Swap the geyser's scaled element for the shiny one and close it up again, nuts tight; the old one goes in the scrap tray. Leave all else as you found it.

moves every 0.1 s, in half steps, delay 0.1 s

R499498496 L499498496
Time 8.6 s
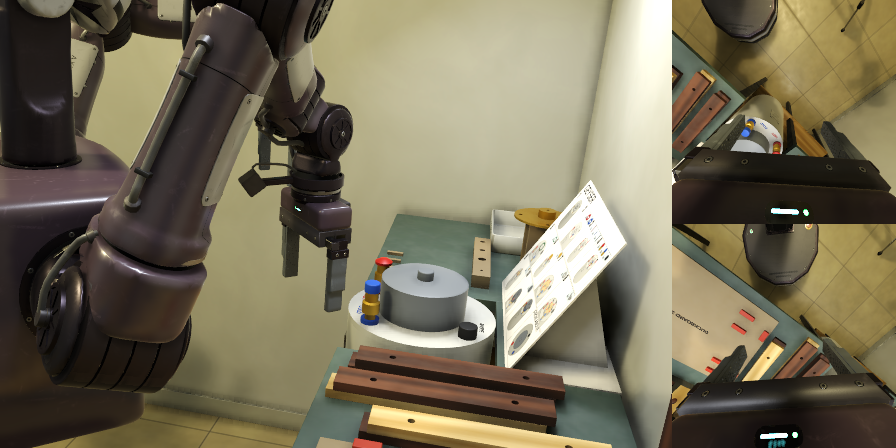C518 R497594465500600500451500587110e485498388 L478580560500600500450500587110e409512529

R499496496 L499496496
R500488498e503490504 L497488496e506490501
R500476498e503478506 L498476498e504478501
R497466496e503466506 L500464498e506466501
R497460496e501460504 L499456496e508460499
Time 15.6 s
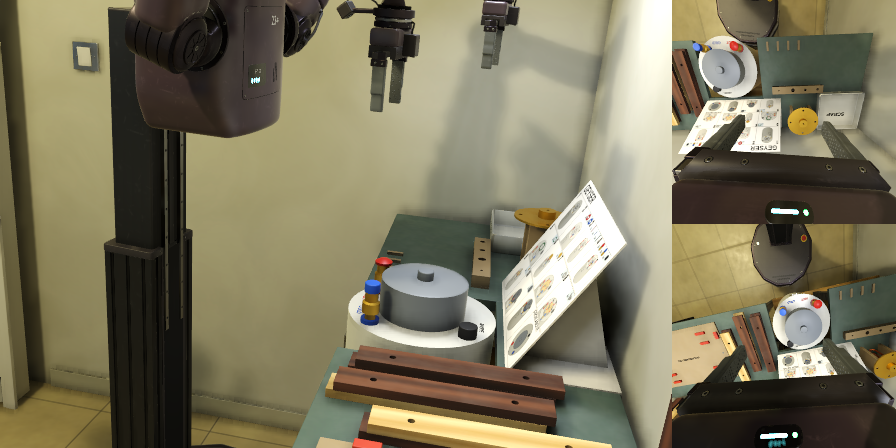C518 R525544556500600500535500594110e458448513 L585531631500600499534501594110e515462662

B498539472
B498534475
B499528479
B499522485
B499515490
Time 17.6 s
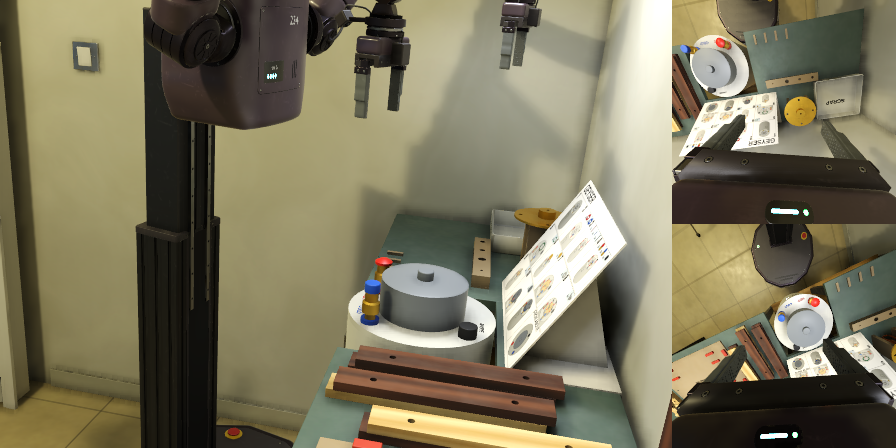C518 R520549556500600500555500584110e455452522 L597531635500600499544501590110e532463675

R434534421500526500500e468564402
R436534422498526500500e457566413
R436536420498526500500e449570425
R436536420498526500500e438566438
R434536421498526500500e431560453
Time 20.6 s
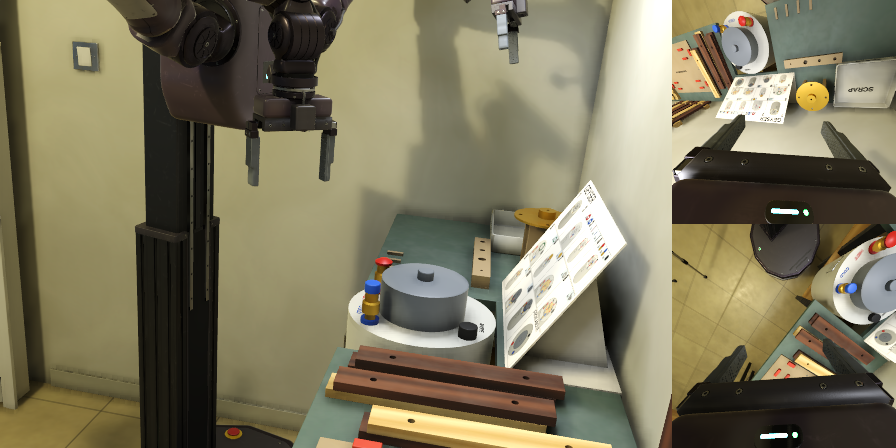C518 R486569513500600499588501547110e418488486 L599527653510590459544533583110e521474704

L495506493462510491500
L495506477460512492500e496578545
L492506461460516490500e499582536
L491506449460516490500e508590527
L489508437460516492500e516594516
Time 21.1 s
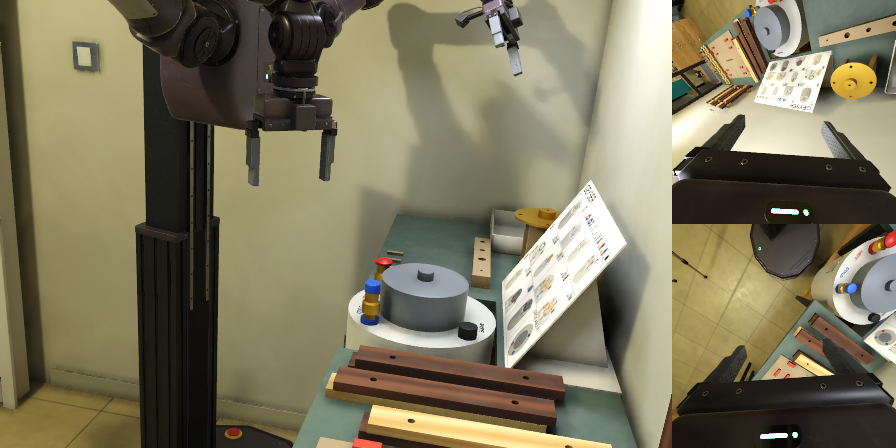C518 R486569513500600499588501547110e419488486 L598529647510568427558556560110e518495718

L492516428463514497500e529596502
L492534418468512505500e535596489
L489556409478508513500e543590476
L481576398487506524500e551584462
L470594389496508531500e555576450
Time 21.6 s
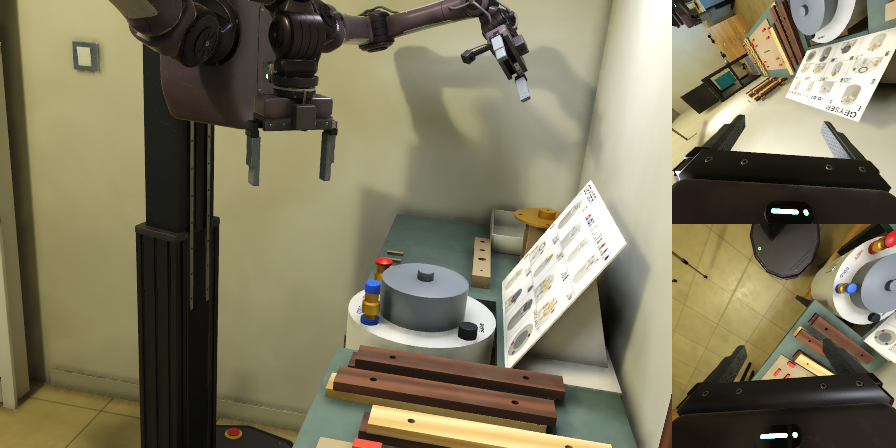C518 R486569513500600499588501547110e419488486 L597539624499544410559572535110e526521717

L457598383507510531500e560562439
L444590379512512529500e559550431
L432584377518516524500e558538423
L420578380523520519500e556528415
L413570389526520512500e554514413
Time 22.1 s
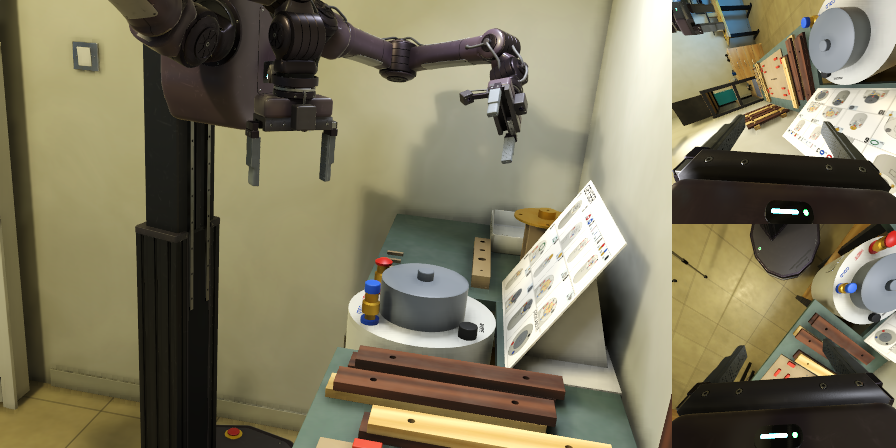C518 R486569513500600499588501547110e419488486 L583565591475549417542583536110e541537701

L407566400527522506500e550506410
L407562414530522500500e545496409
L411560430532522495500e541484407
L420558447533522491500e533476408
L432556461532520485500e528470411
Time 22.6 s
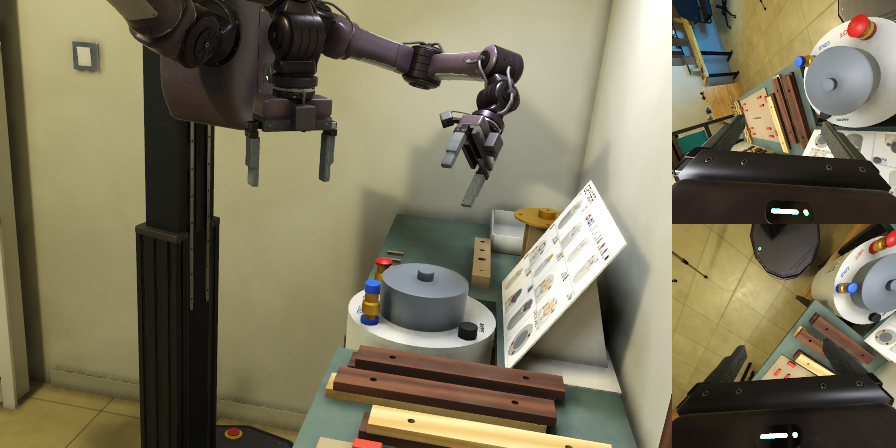C518 R486569512500600499588501547110e418488486 L559583565458569441549572549110e555537677

L442552476532518481500e522466416
L456548488531516477500e517462419
L469544496529514476500e509462426
L480538505527512474500e506458430
L492534511524512472500e501460439
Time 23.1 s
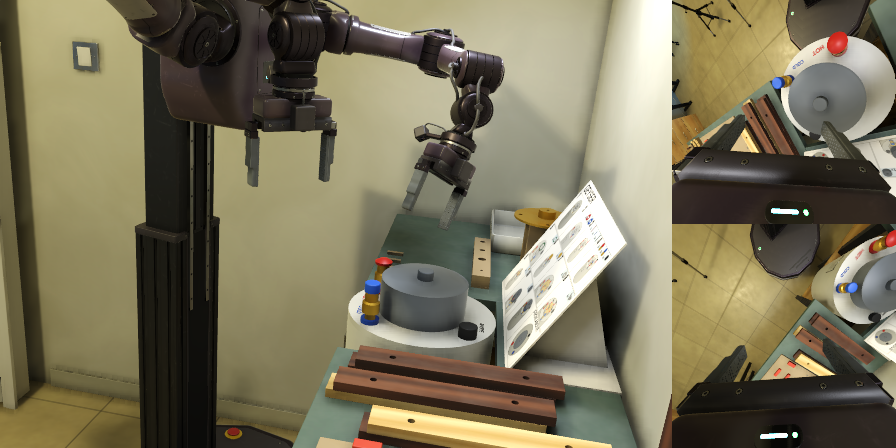C518 R486569512500600499588501547110e418488486 L547597560467590472569543558110e560528655

L502528514522510473500e496464446
L508522515521508475500e496466446
L512516516517508477500e496470456
L514512516515506480500e495474462
L514508514512504482500e493474469
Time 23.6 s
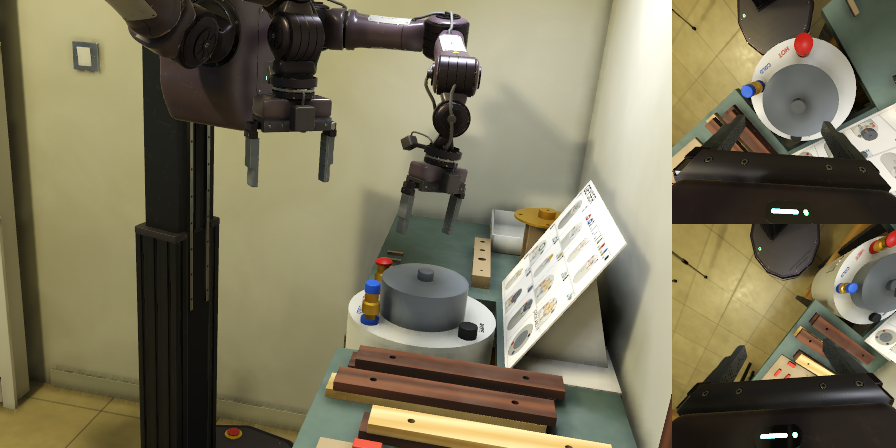C518 R486569512500600499588501547110e418488486 L549604563489599493581513557110e560518641

L514506512508502485500e492484475
L512504510506502489500e495490482
L507500509505502493500e496490486
L503498504501502496500e497492490
Le499504496
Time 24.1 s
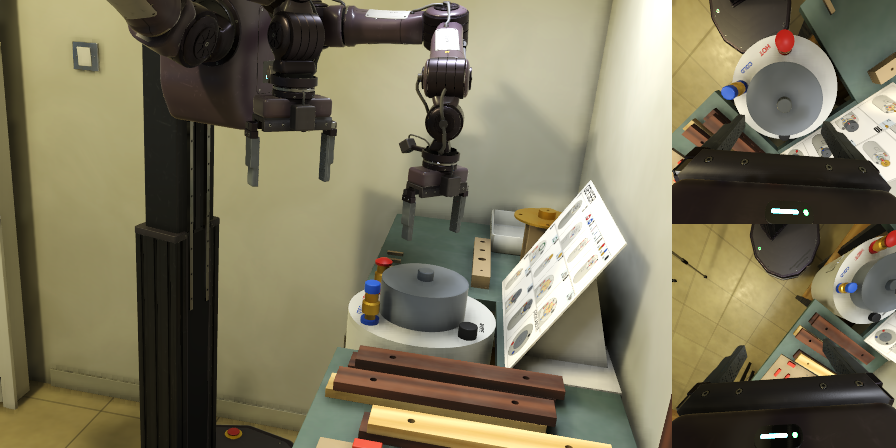C518 R486570512500600499588501547110e418488486 L552606565500600500583500555110e558513635

hold
hold
hold
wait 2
L497498507
hold
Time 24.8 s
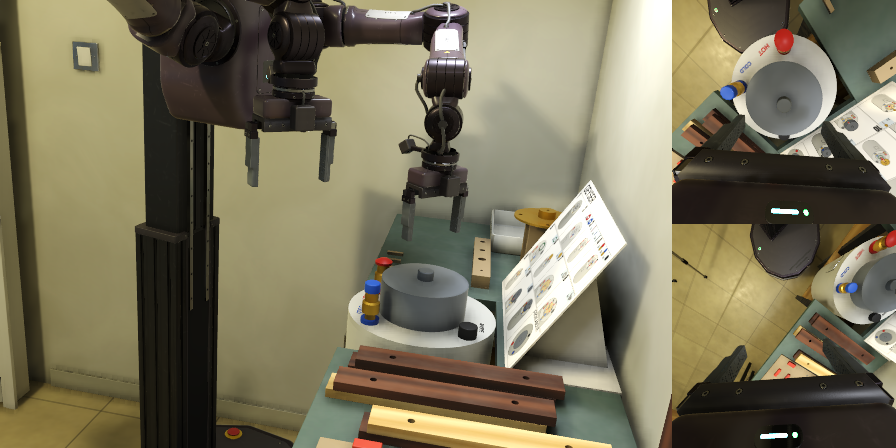C518 R486570512500600499588501547110e418488486 L552606565500600500584500555110e558513635

hold
hold
L498532502500500500474e496500486
L496568503500500500460e495510479
L498578502500500500460
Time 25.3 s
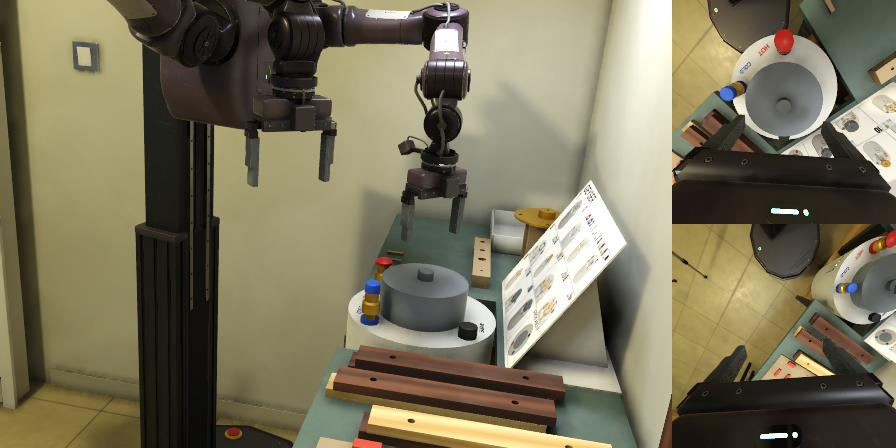C518 R486570512500600499588501547110e418488486 L552608566500600500584500555110e558513634

L498572502500500500460
L499552504500500500470
L499530504
L499516504
L498510502
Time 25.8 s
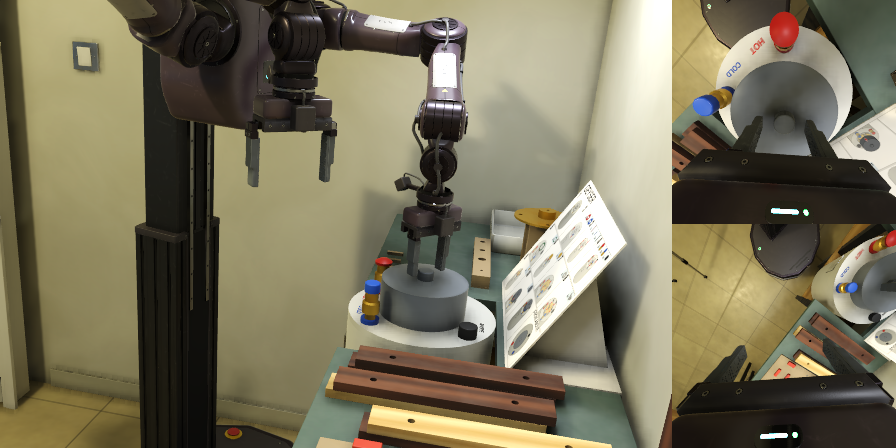C518 R486570512500600499588501547110e419488486 L551625566500600501584500555060e557521631

L498506502
hold
hold
L500498502498500500460
L498498502498500500460
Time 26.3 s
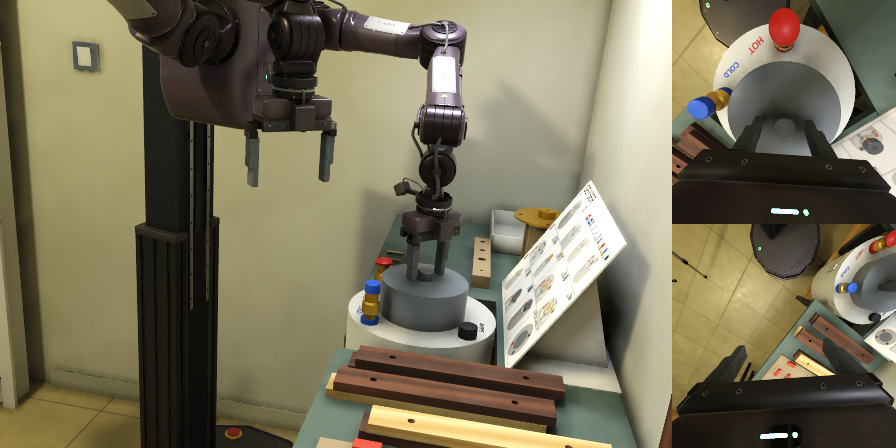C518 R486570512500600499588501547110e418488486 L551627566500600501584500555060e557522631

L499498504500500500460
hold
L498498502500500500460
L498498502500500500461
hold
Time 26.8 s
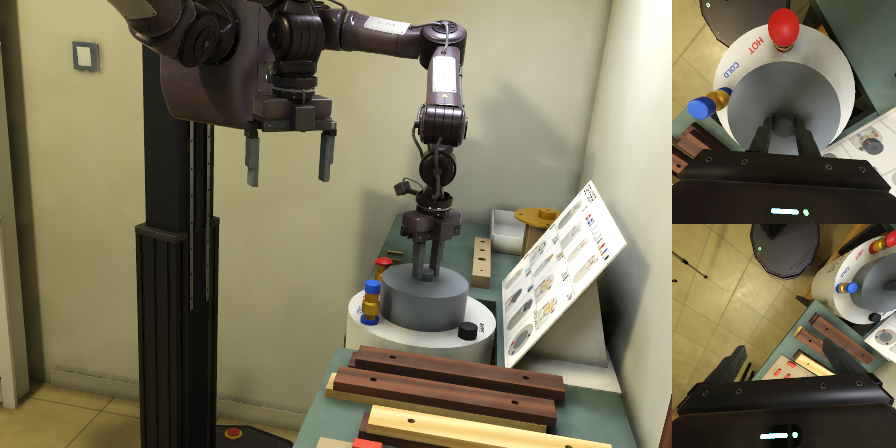C518 R486570512500600499588501547110e418488486 L551627566500600500584500555031e557522631

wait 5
L498492502
L498484502
L498478502
L498470502
L498468502
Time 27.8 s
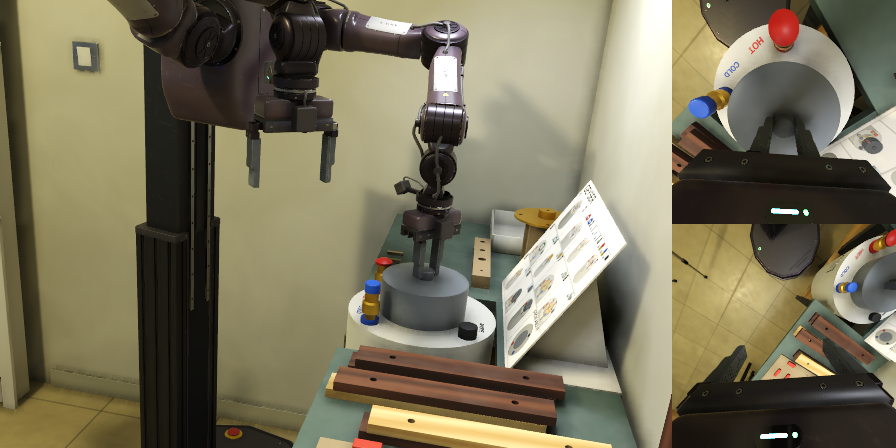C518 R486570512500600499588501547110e418488486 L552625565500600500584500555030e557522631

L497482505
L500490502
hold
hold
hold
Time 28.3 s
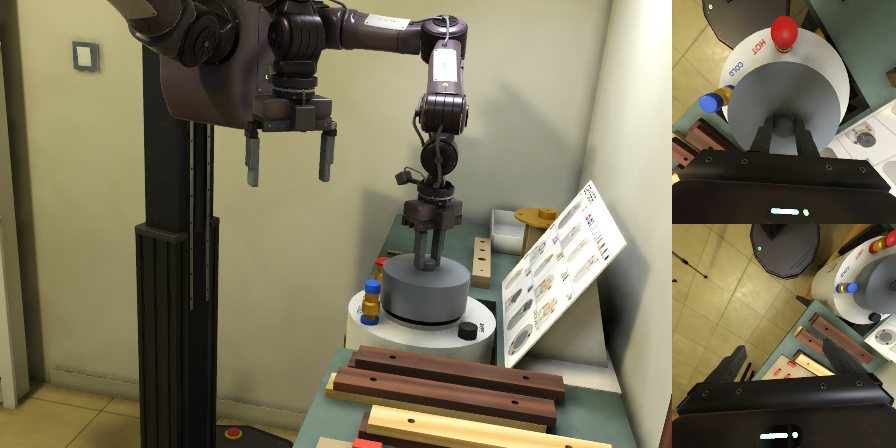C518 R486570512500600499588501547110e419488486 L552622566500600500584500555030e557519632

hold
hold
L499464504e503478504
L501428504e504456512
L501406506e502446516
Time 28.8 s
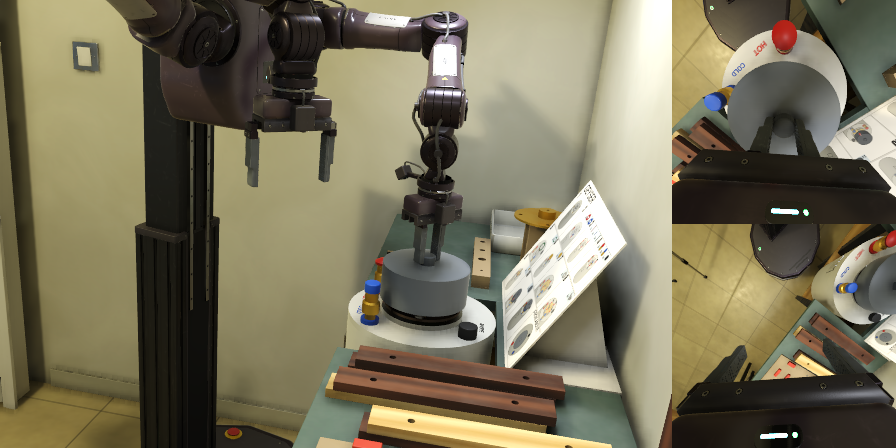C518 R486570512500600499588501547110e418488486 L551616566500600500584500555030e558517632

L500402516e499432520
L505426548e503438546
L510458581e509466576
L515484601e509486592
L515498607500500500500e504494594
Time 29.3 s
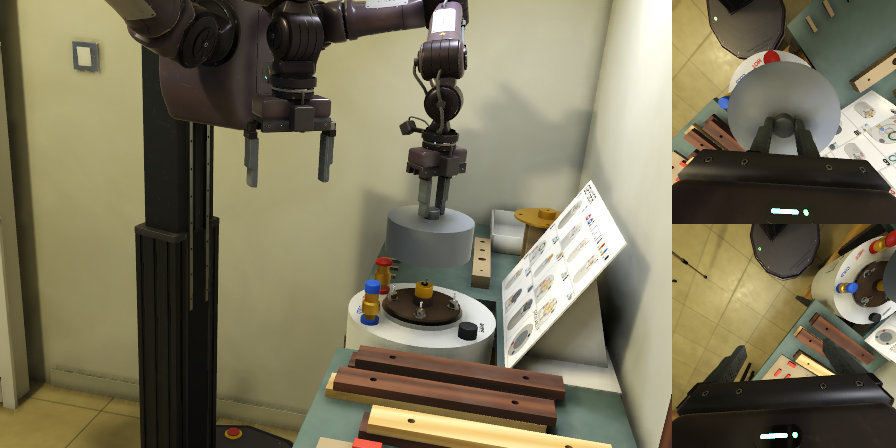C518 R486570512500600499588500547110e418488486 L553598578500600500584500555030e559503645

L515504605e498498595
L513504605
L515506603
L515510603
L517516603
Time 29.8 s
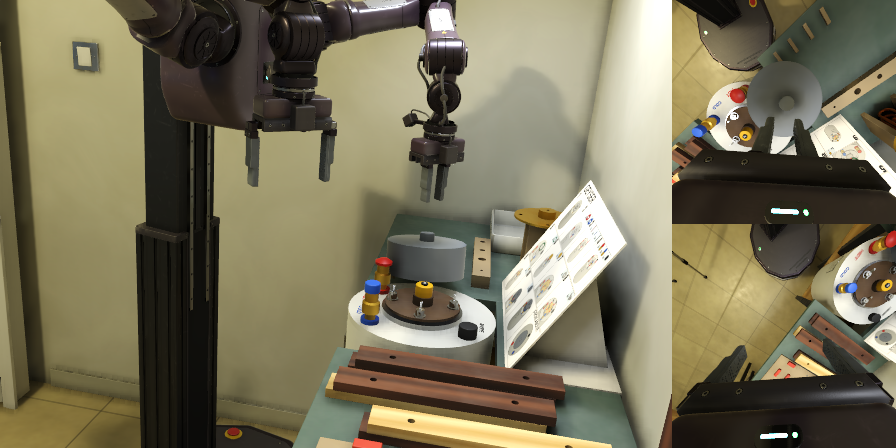C518 R486569513500600499588501547110e418488486 L557600607500600500584500555020e557503673

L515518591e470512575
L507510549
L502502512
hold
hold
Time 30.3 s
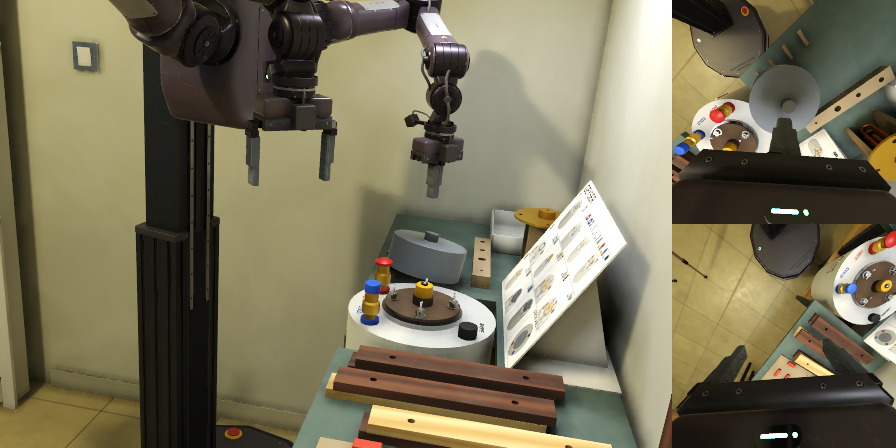C518 R486569513500600499588501547110e419488486 L560603622500600500584500555000e551506690

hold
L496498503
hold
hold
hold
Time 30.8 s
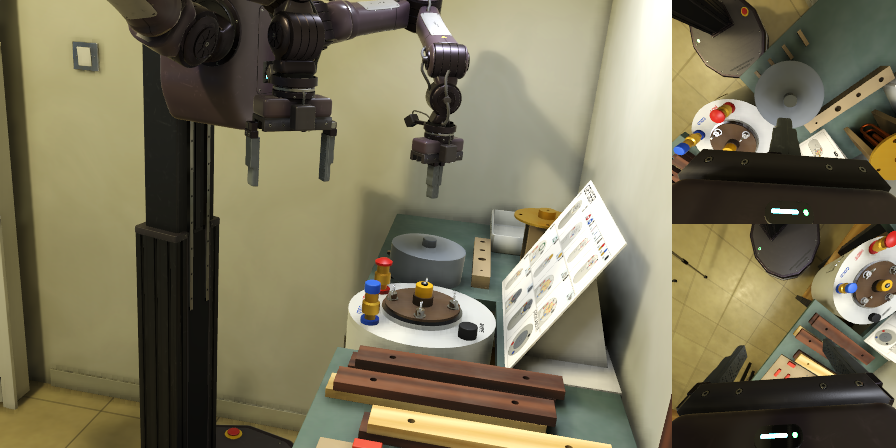C518 R486569513500600499588501547110e418488486 L560603622500600500584500555000e551506689

L501518504500500502516
L503540508501500504540
L506560511501500504540
L508570513501500504540
L506560513501500504540
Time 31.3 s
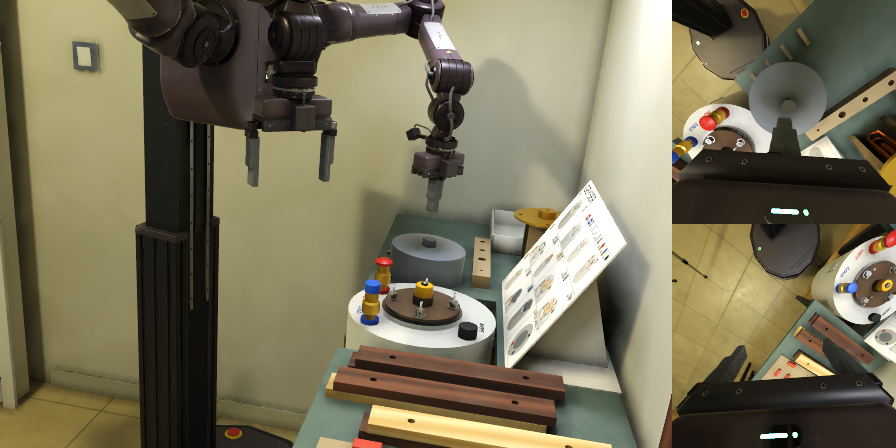C518 R486569513500600499588501547110e419488486 L561613623497600501584502555001e552509688

L503544510501500504540
L501522504498500502537
hold
L498498500500500498500
hold
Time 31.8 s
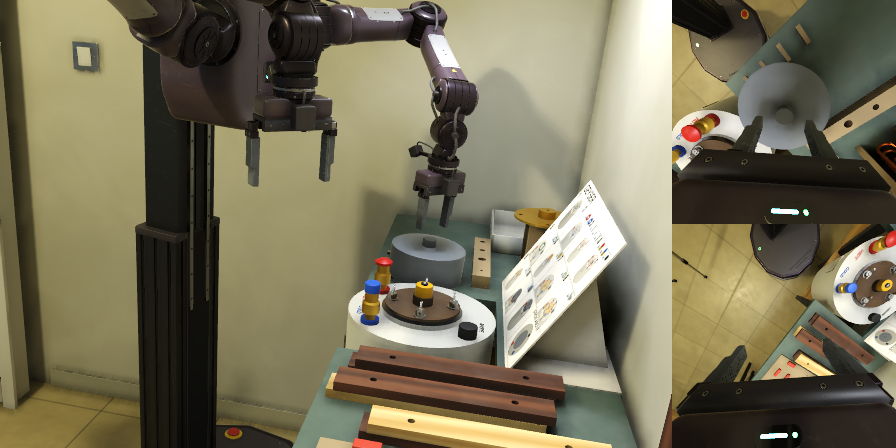C518 R486569513500600499588501547110e418488486 L562621625494600501584504555060e553514687

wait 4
L498498500
hold
hold
hold
L498516500
L498532502e505526491
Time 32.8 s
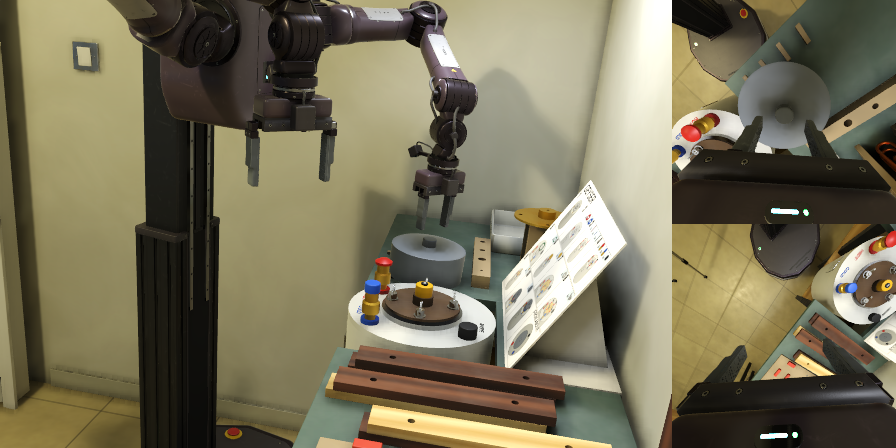C518 R486569513500600499588501547110e418488486 L562621624495600501584504555060e553513686

L496536503e504532497
L496532503e501526494
L498524502
L496518501
L496510501
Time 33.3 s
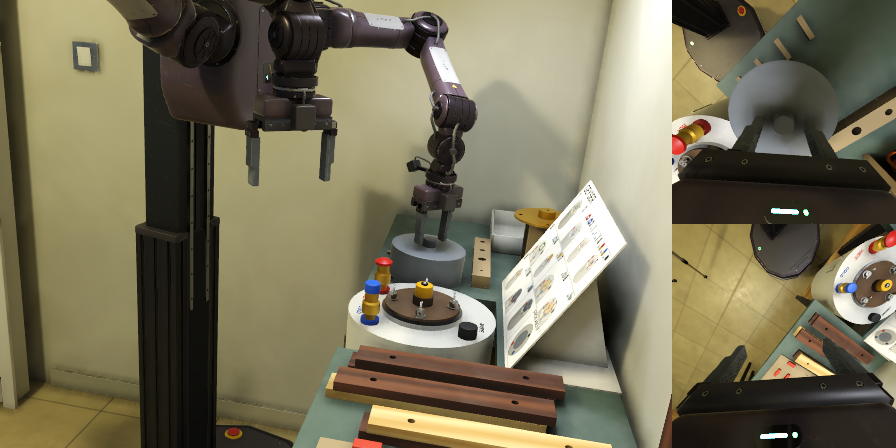C518 R486569513500600499588501547110e418488486 L562630625495600501584504555060e554520685

L498504502
L498502502
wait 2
L498498500500500500460
L498498500500500500460
L498498500500500500460
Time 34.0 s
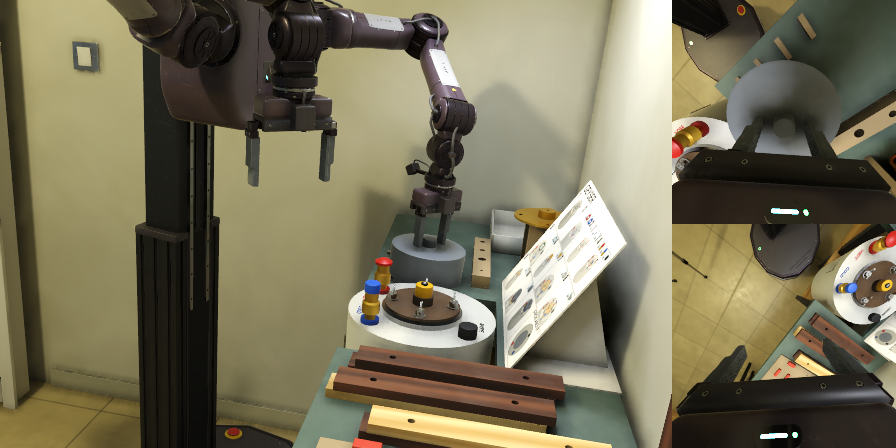C518 R486569513500600499588501547110e418488486 L562631625495600501584504555060e554520685

L498498502500500500460
L500498502500500500460
hold
L498500500
hold
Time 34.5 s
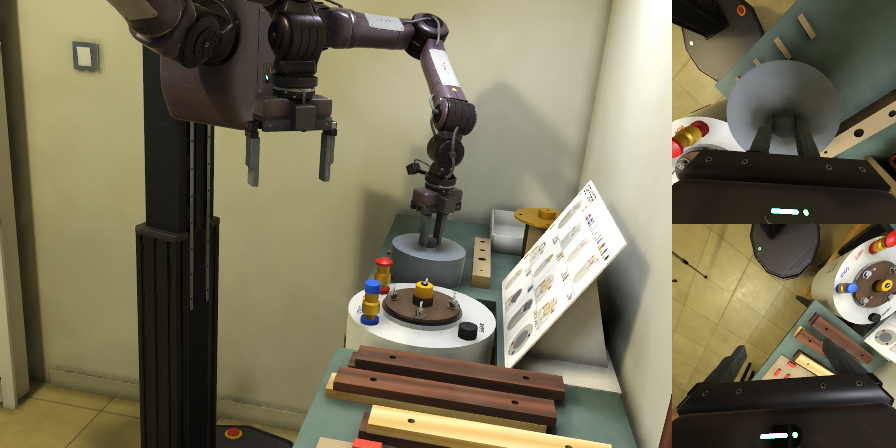C518 R486569513500600499588501547110e418488486 L562631625495600501584504555030e554520685

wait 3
L498494500
L498484500
L498466502
L499454510500500498500
L506460540
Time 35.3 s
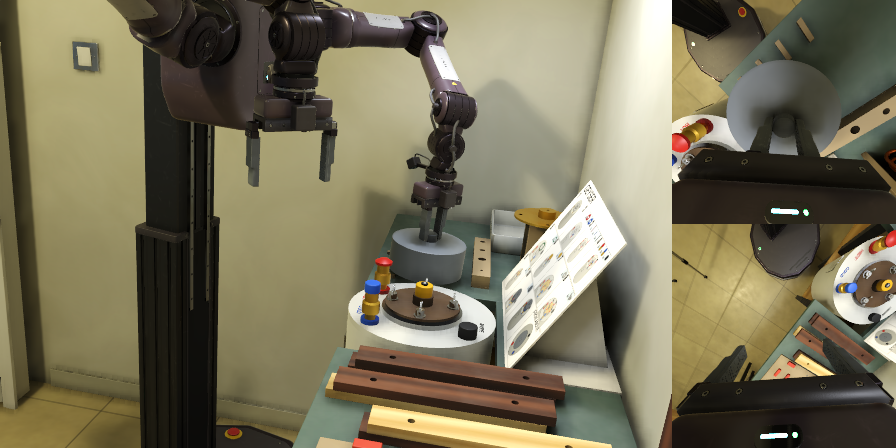C518 R486570513500600499588501547110e418488486 L562627625495600501584504555030e554519686

L513476573500500498500
L517488590
L518496594497500496500
L518500596
L518498594502500498500
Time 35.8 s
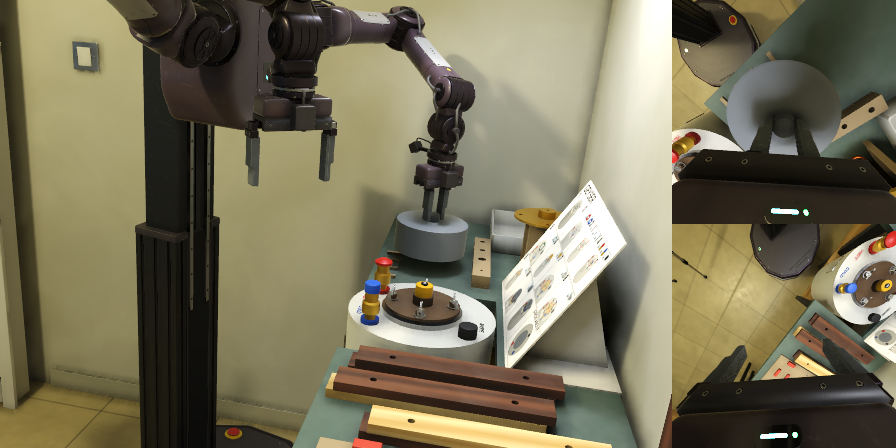C518 R486569513500600499588501547110e418488486 L566622646497600500584502555030e542517704

L517496592502500498500
L517498590
L517504590499498496500
L514512583
L507530551
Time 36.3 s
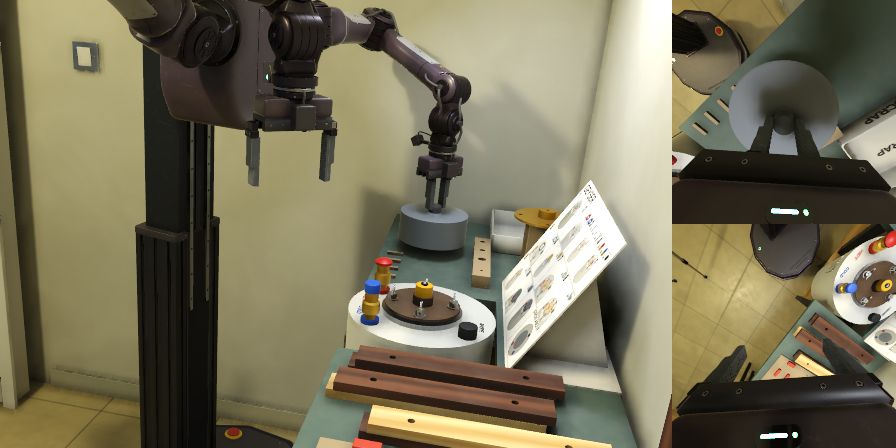C518 R486569513500600499588501547110e418488486 L571623672500600500583501555030e526520718

L501544518
L500536500
L498518498
L498508498
L498512500
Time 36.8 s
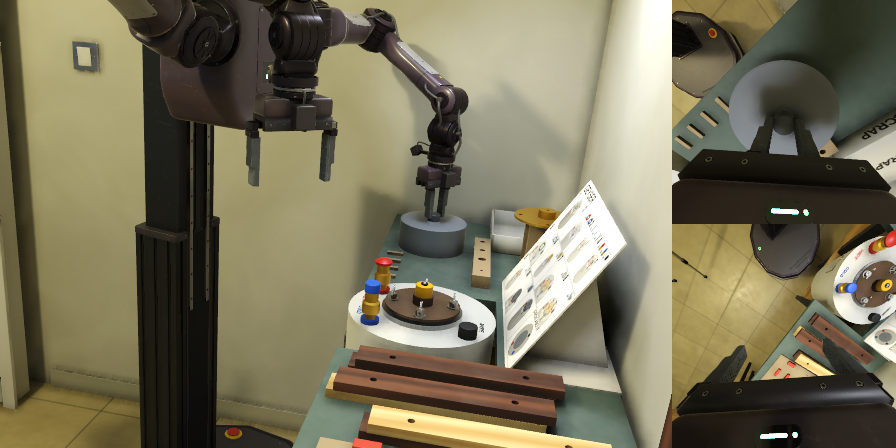C518 R486569513500600499588501547110e419488486 L572631677499600500583500555030e525520718

hold
hold
L498506500
L498502500500500498525
L498500498
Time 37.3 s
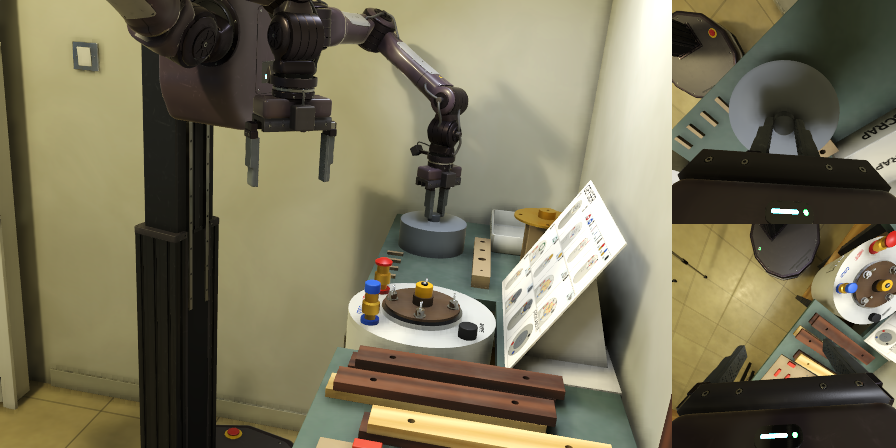C518 R486570513500600499588501547110e419488486 L572631677500600500583500555030e526520717

hold
hold
hold
hold
L496498501
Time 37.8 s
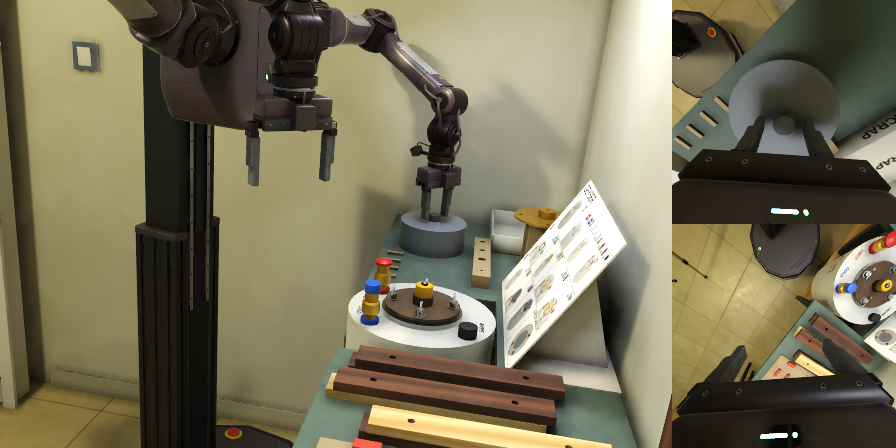C518 R486569513500600499588501547110e419488486 L572631676500600500584500555055e525520718

L496498501500500500500
L498496500
L498488500
L498478500
L498470498
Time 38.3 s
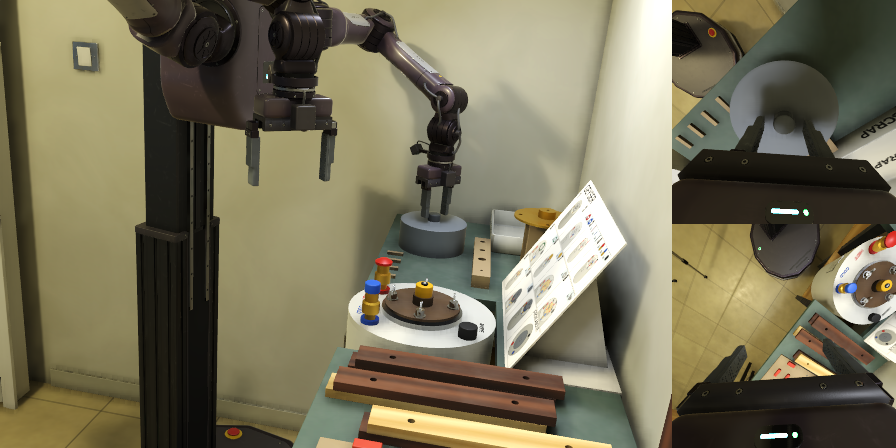C518 R486569513500600499588501547110e419488486 L572629677500600500583500555055e525520718

L497466494
L493466479
L490470457
L484484430
L481496408
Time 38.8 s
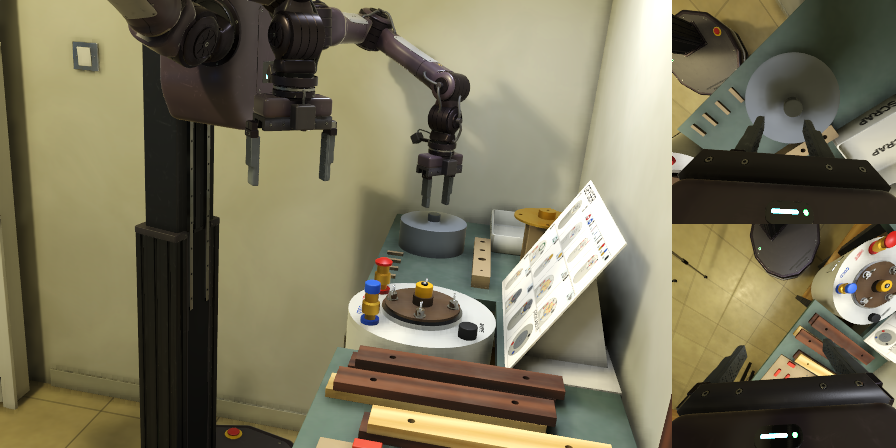C518 R486569513500600499588501547110e419488486 L570621670500600500583500555055e524520719

L479500400
L479500400
L477500400
L478500402
L476500402e561496422
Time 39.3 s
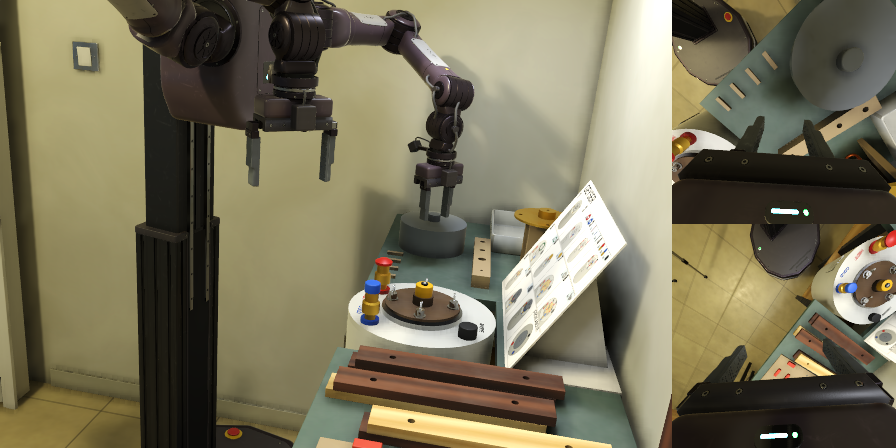C518 R486569513500600499588501547110e419488486 L566622642500600500583500555055e540520706

L478500402e557498417
L480500402500502500500
L480502402
L482500402
L478500404
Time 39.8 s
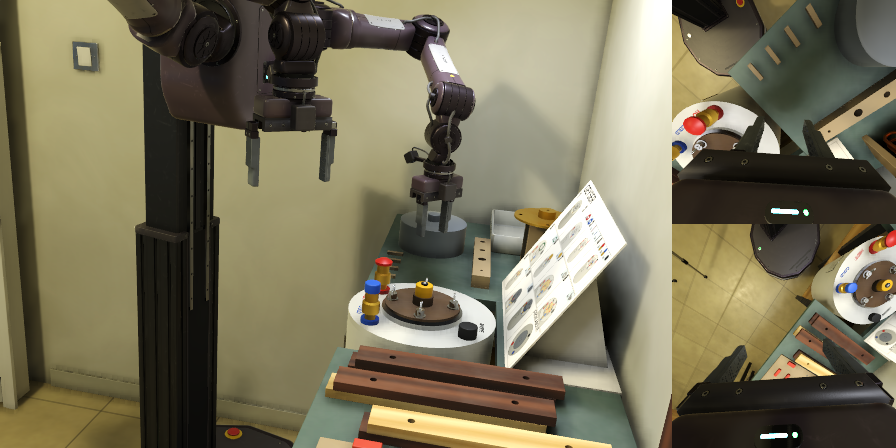C518 R486570513500600499588501547110e419488486 L560622614500600501584500554055e555521683

L478500404e522506404
L478500404e516506399
L480500404e508508402
L480500404
L480500404
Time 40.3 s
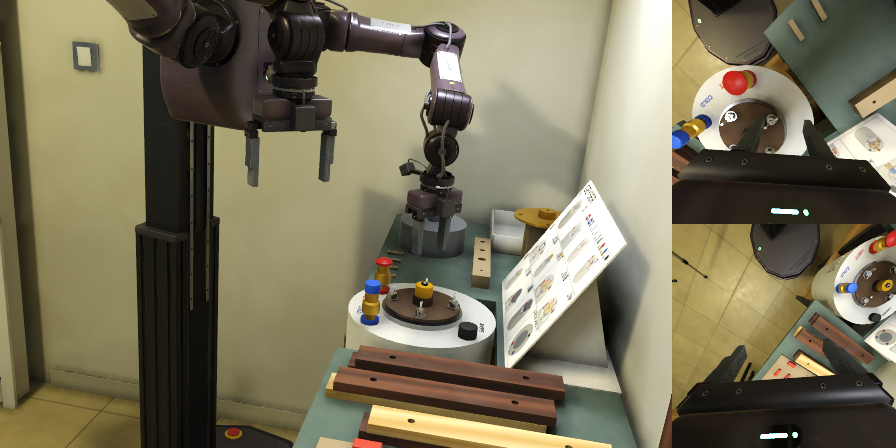C518 R486570512500600499588501547110e418488486 L555623587500600501584500554055e561523656

L481500408
L483500426
L488500445
L494498473
hold
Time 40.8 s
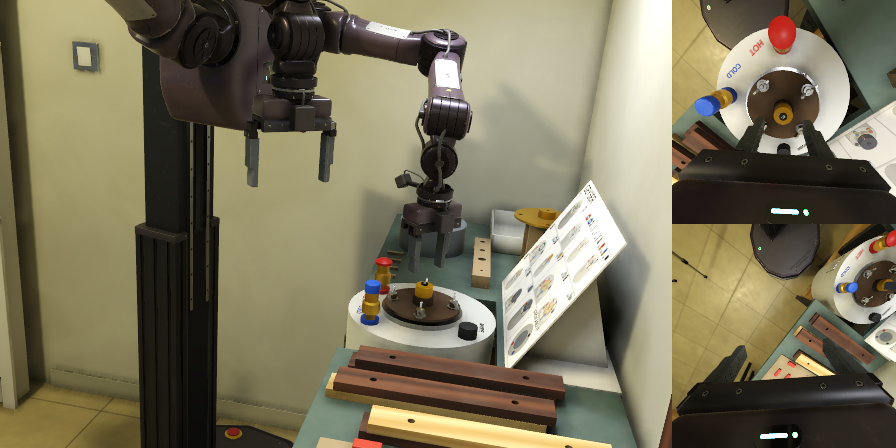C518 R486570512500600499588501547110e418488486 L551623565500600501584500554055e558527634

hold
hold
L498500502
hold
L498500502
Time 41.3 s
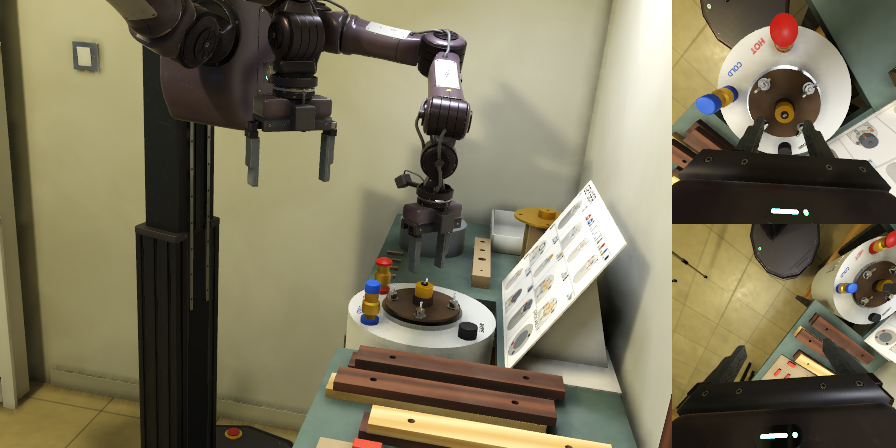C518 R486570512500600499588501547110e418488486 L551623565500600500584500554055e557527634

hold
hold
L501520506
L501540508e495516495
L499544506e494514489
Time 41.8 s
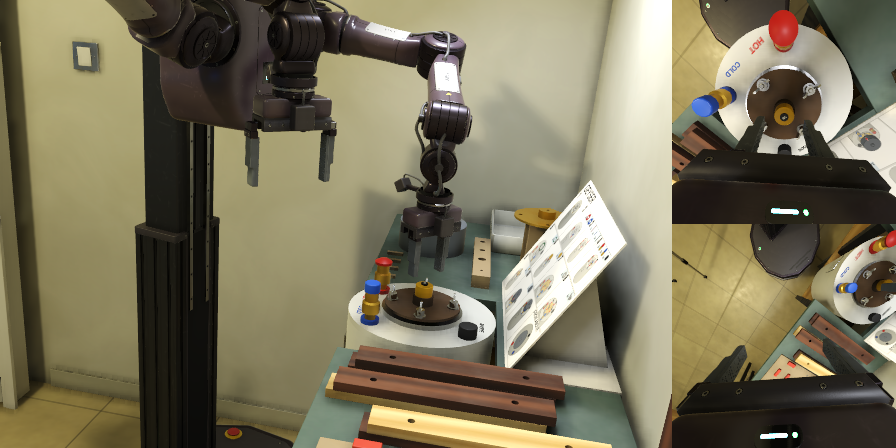C518 R486569512500600499588501547110e418488486 L551626566500600500584500554055e557528633

L498538502e495516491
L498528502e495518495
L498518502
L499512504
L501506504
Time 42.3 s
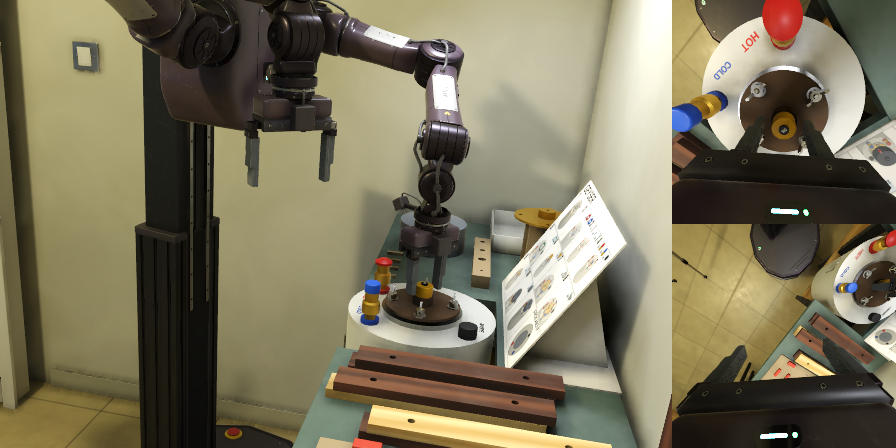C518 R486570512500600499588501547110e418488486 L551635566500600500584500554055e556532632

hold
hold
L498498502498500500493
hold
hold
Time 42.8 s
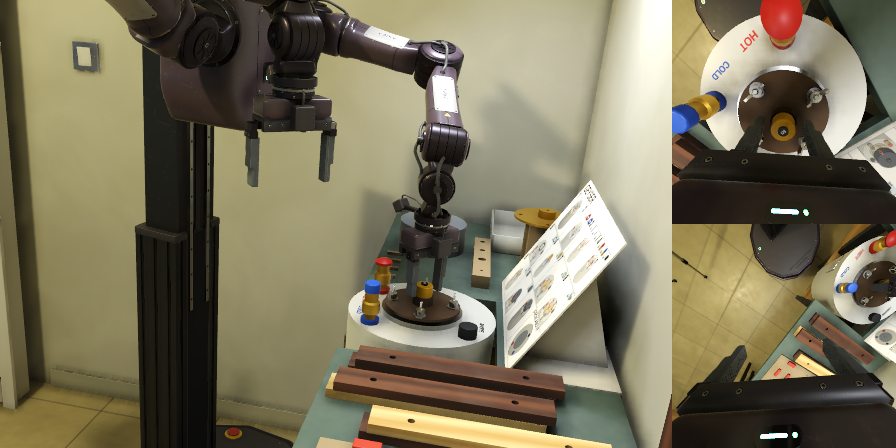C518 R486570512500600499588501547110e418488486 L552636566500600500584500554055e556532632

hold
L498498502500500500493
hold
L498500502500500500493
hold
